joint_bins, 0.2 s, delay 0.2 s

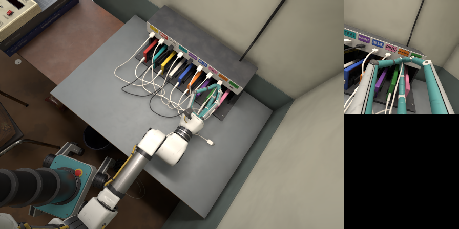R joints -12 15 19 100 23 -2 95, 570 -560 147, 96 -27 1, -26 -95 -19, 0, tips 0 -4 198, 5 2 199, -6 4 200. Torso joints 465. Base. Camera 180 -464 841, 32 3 -95, 33 -94 8

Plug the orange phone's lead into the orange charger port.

125 126 129 132 127 127 128 28 128 126 129 130 129 129 126 130 129 128 128 128 128
